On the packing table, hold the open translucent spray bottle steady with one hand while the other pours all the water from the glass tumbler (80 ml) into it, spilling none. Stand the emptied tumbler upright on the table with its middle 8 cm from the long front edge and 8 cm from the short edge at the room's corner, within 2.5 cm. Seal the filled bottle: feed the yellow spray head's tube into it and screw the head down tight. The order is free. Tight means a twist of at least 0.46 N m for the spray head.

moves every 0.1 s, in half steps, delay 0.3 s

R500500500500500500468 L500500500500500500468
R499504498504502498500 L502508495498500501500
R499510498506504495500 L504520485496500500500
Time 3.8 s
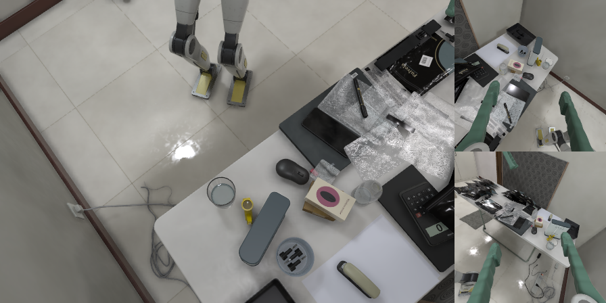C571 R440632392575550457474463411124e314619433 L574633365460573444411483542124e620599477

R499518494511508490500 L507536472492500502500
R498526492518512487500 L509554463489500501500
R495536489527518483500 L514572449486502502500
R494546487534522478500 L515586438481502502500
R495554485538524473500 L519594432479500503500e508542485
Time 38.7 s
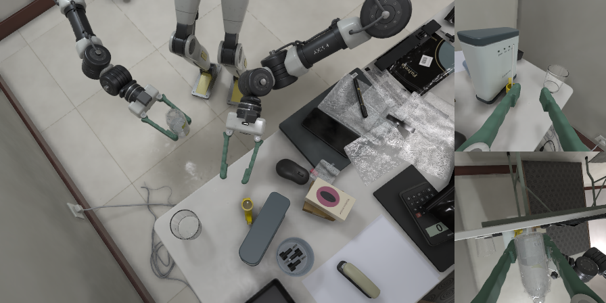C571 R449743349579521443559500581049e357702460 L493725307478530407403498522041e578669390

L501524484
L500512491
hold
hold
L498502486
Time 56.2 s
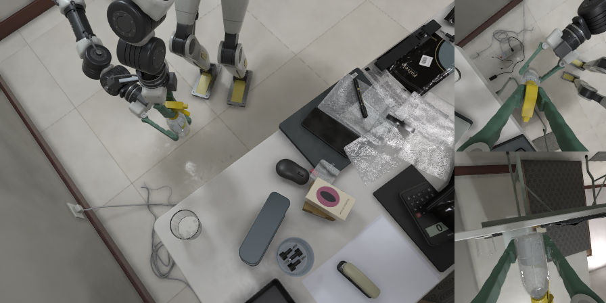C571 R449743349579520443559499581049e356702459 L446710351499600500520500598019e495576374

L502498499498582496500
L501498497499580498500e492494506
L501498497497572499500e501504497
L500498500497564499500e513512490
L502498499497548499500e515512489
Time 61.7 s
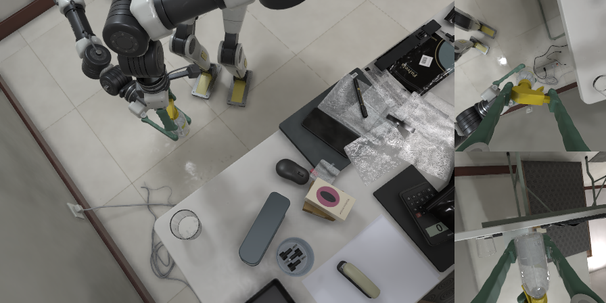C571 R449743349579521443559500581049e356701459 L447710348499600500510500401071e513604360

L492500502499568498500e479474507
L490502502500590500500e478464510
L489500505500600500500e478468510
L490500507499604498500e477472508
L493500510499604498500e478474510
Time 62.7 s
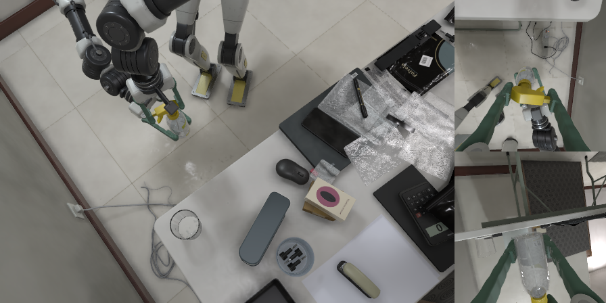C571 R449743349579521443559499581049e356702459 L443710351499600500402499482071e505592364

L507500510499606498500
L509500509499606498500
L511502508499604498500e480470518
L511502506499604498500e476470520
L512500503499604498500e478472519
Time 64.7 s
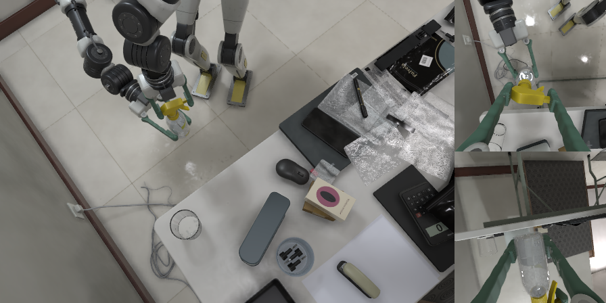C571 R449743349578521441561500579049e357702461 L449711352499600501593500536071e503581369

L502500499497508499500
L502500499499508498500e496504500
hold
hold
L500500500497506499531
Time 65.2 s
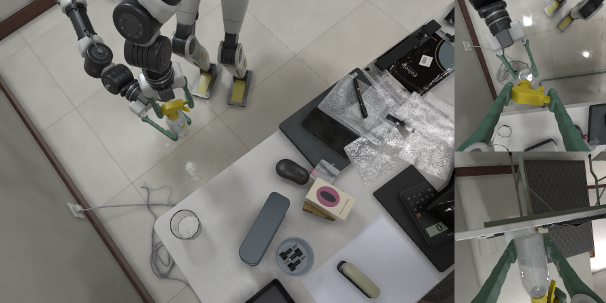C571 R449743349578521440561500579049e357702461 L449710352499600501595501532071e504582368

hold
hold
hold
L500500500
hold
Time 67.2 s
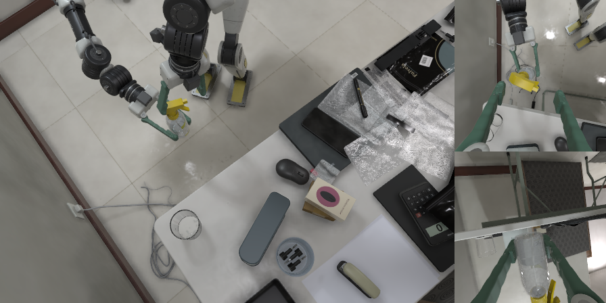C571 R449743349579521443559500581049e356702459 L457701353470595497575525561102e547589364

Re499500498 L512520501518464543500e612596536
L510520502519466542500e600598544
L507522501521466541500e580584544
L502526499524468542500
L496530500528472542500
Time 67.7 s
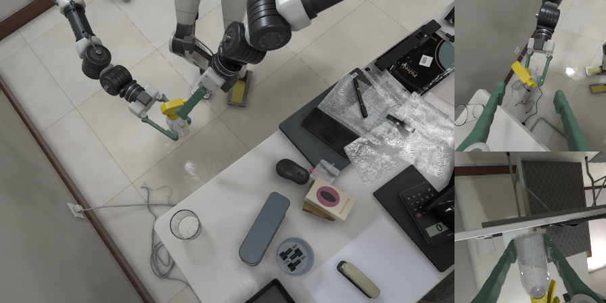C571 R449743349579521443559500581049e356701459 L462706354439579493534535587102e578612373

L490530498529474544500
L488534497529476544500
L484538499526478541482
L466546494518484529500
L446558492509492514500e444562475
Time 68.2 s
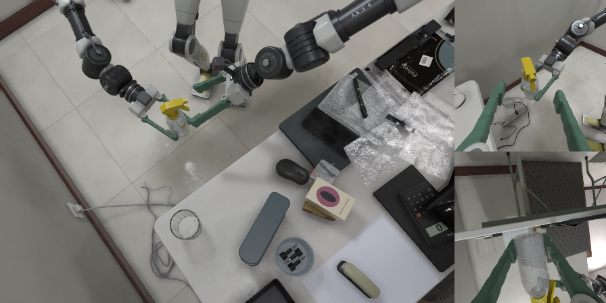C571 R449743349579521443559500581049e356702459 L462714354415552489497515599102e589632381

L434554491503498505500
L436542490
L450528492
L463516495500498500465
L477508498
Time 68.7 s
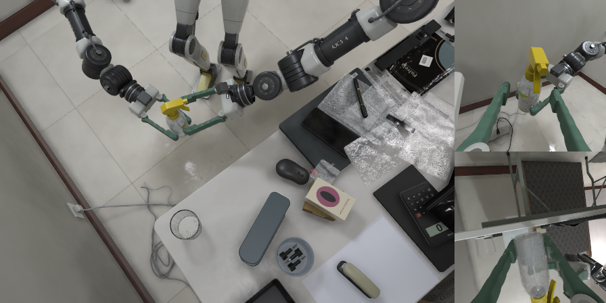C571 R449743349579521443559500581049e356702459 L449727352408538487486502599084e576649377

hold
hold
hold
hold
hold
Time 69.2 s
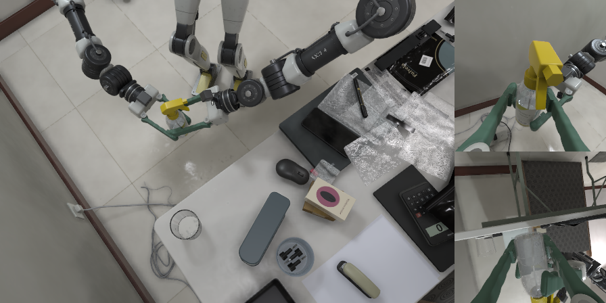C571 R449743349579521443559500581049e356702459 L442730351408538486486502599053e571652375

hold
R500500500500498500540
R500500500500498500540
R499500503500500500540
R498500501500500500540
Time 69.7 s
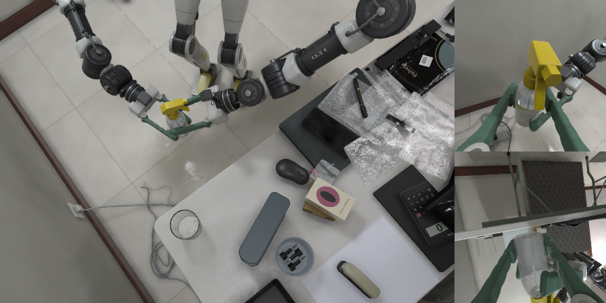C571 R449743349579521442559500581049e356702459 L442730351409538486485502599052e571652375

R500500500500500500531
hold
hold
hold
hold
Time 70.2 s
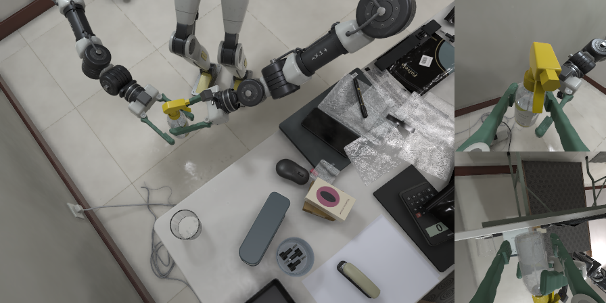C571 R449743349579521442559500581092e356702459 L443730351409538486485502599051e571652375

hold
R497500504
R487496510 L500500500
R474492519 L504498498
R458490528 L517492494500498500500
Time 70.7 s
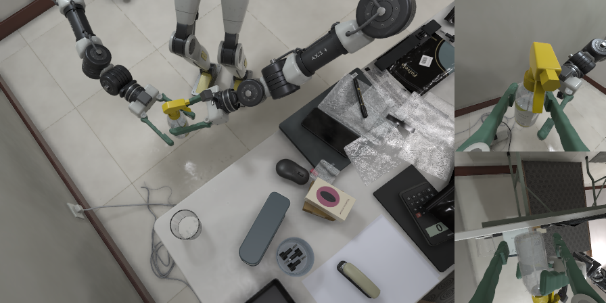C571 R449743349579521442559500581092e356702460 L442730351409538486485502599051e571652375

R445486539 L533484487500494500500
R434482548 L558474477500490500500
R430482553 L576466469500488500500e558462524
R436482547 L587460464500488500500e562456529
R449486537 L592460461500486500500e566458538
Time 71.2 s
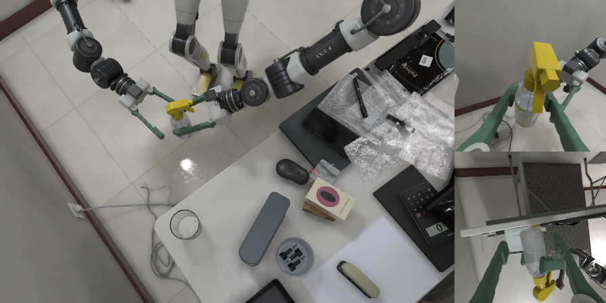C571 R436740359579521442559500581092e345700470 L450727348409538482481502598051e578649378

R464490526 L597462461500484500500e568462546
R478492515 L597462461498484501500e562464548
R491498509 L599466461498484501500e556468549
R496500502 L599470462500482500500e552470551
L600472464500482500500e549472552
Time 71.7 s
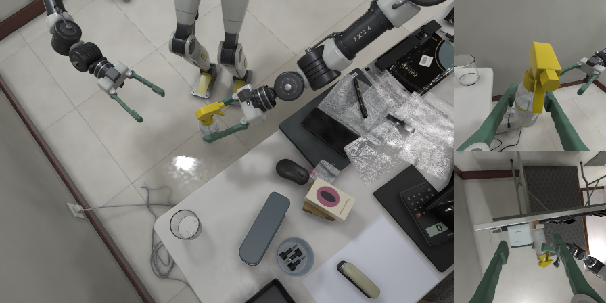C571 R424736368579521442559500581092e334696480 L475716337413538469467502595051e595638388

L602474463500482500500e545472554
L605478464500480500500
L605482464500480500500
L606486466500480500500
L606486466500478500500
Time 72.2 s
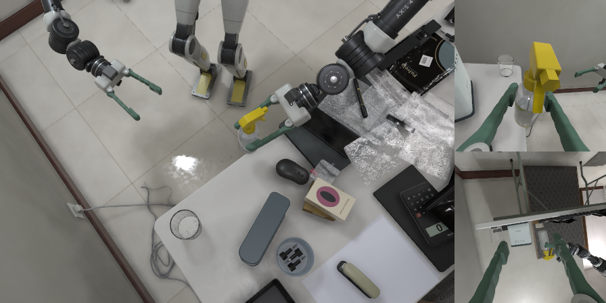C571 R423736368579521442559500581092e334696480 L504709327420538454451502587051e609630403

L605490469500478500500
L606494468500478500500
L606494468498476501500
L607494470500476500500
L606494468500478500500
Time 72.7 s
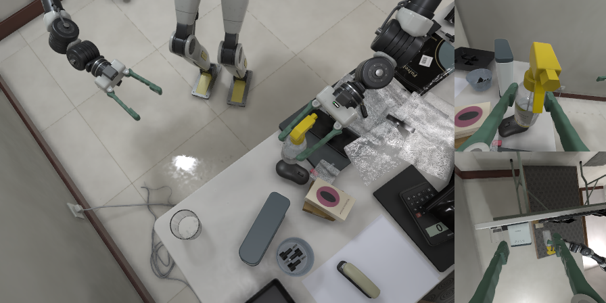C571 R423736368579521442559500581092e334696480 L530706318429538441436502577051e616626415

L606500466500478500500
L603512461500476500500
L595526453500474500500
L583544450501476502500e483518459
L566558452501480502500e474530448
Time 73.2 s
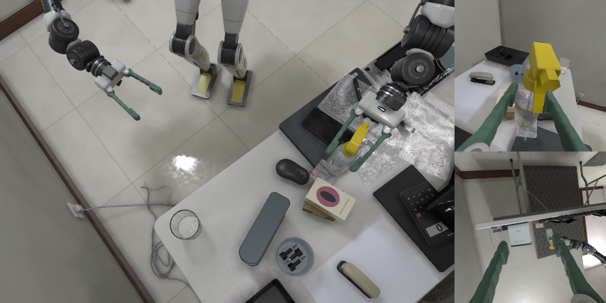C571 R423736368579521442559500581092e334696480 L560706309443538427421502562051e618625420

L537566456500486500500e466542436
L510574473e466550445
L494554483e471542463
L495540494500498500500
L496528497
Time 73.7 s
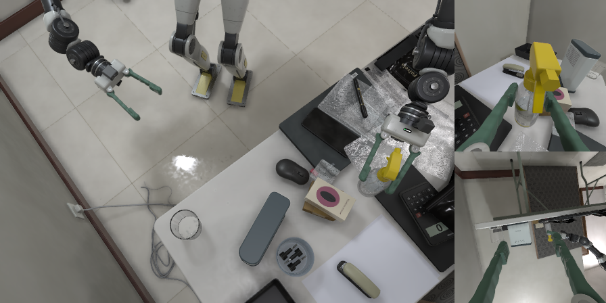C571 R423736368579521443559500581092e334697480 L576722296456538419412500548051e611634407

L498522501500498500535
L498512501
hold
hold
hold
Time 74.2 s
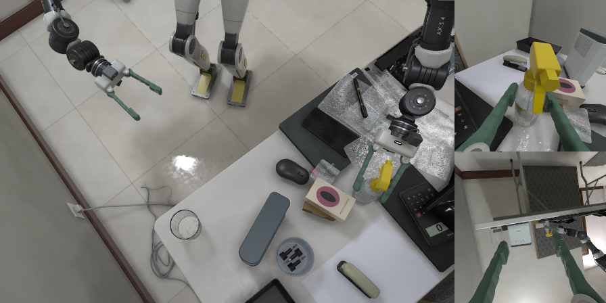C571 R423736368579521442559500581092e334696480 L576730295456537418412500547059e607640403

hold
hold
hold
hold
hold
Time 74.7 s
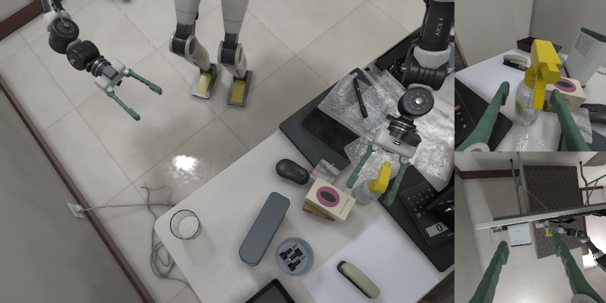C571 R423736368579521442559500581092e334696480 L576730295456538418412500547087e607640403

L507494510
L514488525
L521480541
L524472555502500499500
L525460568504498498500
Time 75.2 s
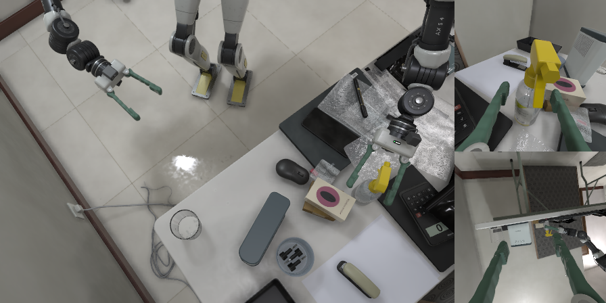C571 R423736368579521442559500581092e334696480 L577729296457538418412500547087e608638405

L519450575505496497500
L509444575507492497500
L499440573509490496500
L492438572512488497500e528448608
L491438570512488497500
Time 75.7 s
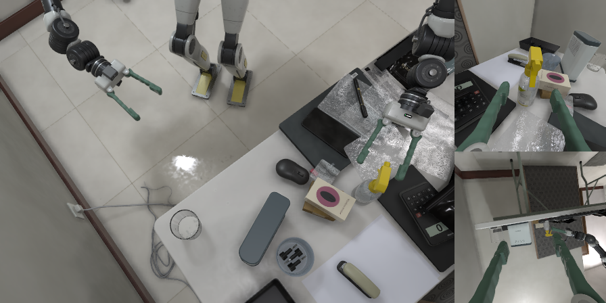C571 R423736368579521442559500581092e334696480 L583719313460541418410500544087e620624425

R500500500 L492444563512490497500
L496454553510494498500
L496468535505496497500
L497480521504496498500
L501490511
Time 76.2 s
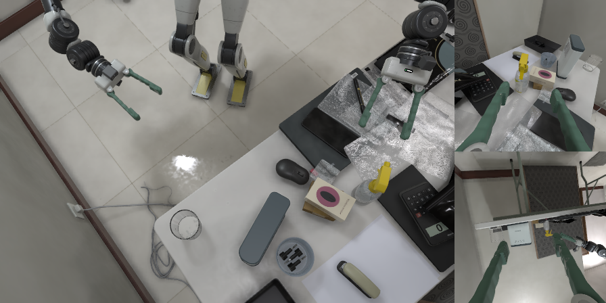C571 R423736368579521442559500581092e334696480 L581701334472551419406500533087e624611450

hold
hold
hold
hold
hold
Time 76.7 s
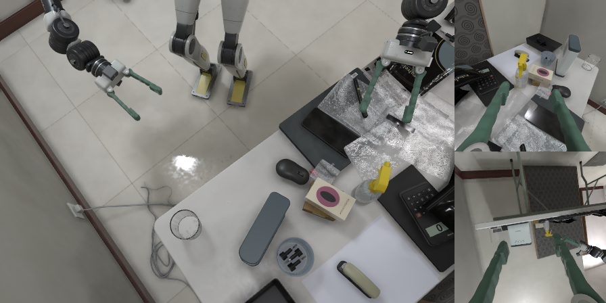C571 R423736368579521442559500581092e334696480 L581698337474553419405501531087e624609454

hold
hold
hold
hold
hold
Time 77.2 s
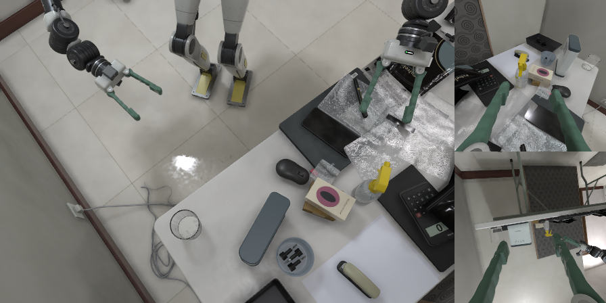C571 R423736368579521442559500581092e334696480 L581698337474553419405501531087e624609454

hold
hold
hold
hold
hold
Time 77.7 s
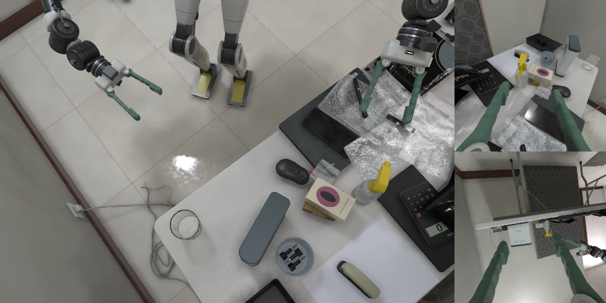C571 R423736368579521442559500581092e334696480 L581698337474553419405501531087e624609454

hold
hold
hold
hold
hold
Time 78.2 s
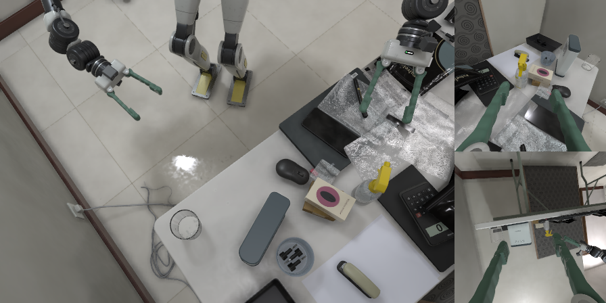C571 R423736368579521442559500581092e334696480 L581698337474553419405501531087e624609454

done
